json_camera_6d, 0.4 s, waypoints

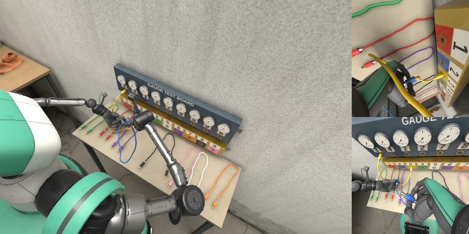R -230 37 854, -78 34 52, 47 -22 85, 2, tips 19 35 106, 18 59 107, 6 45 62, -10 43 56, -22 42 51. L -297 30 1065, 96 29 -4, 14 -59 -80, 1, tips 17 -37 104, 19 -60 107, 7 -45 63, -10 -43 55, -22 -42 50. Base. Camera 967, 8 -63 -77
{"right": {"position": [-0.230, 0.037, 0.854], "rotation": [-0.406, -0.914, -0.006, 0.474, -0.216, 0.854], "gripper": 0.002, "thumb": [0.019, 0.035, 0.106], "index": [0.018, 0.059, 0.107], "middle": [0.006, 0.045, 0.062], "ring": [-0.010, 0.043, 0.056], "little": [-0.022, 0.042, 0.051]}, "left": {"position": [-0.297, 0.030, 1.065], "rotation": [0.254, -0.755, 0.604, 0.139, -0.590, -0.795], "gripper": 0.001, "thumb": [0.017, -0.037, 0.104], "index": [0.019, -0.060, 0.107], "middle": [0.007, -0.045, 0.063], "ring": [-0.010, -0.043, 0.055], "little": [-0.022, -0.042, 0.050]}, "base": [0.000, 0.000, 0.000]}

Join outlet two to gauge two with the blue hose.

{"right": {"position": [-0.229, 0.037, 0.854], "rotation": [-0.406, -0.914, -0.006, 0.474, -0.216, 0.854], "gripper": 0.000, "thumb": [0.021, 0.051, 0.098], "index": [0.022, 0.044, 0.097], "middle": [0.006, 0.045, 0.062], "ring": [-0.010, 0.043, 0.056], "little": [-0.022, 0.042, 0.050]}, "left": {"position": [-0.276, 0.016, 1.097], "rotation": [0.160, -0.769, 0.619, 0.110, -0.610, -0.785], "gripper": 0.000, "thumb": [0.022, -0.063, 0.086], "index": [0.025, -0.032, 0.086], "middle": [0.007, -0.045, 0.062], "ring": [-0.010, -0.043, 0.055], "little": [-0.022, -0.042, 0.050]}, "base": [0.000, 0.000, 0.000]}
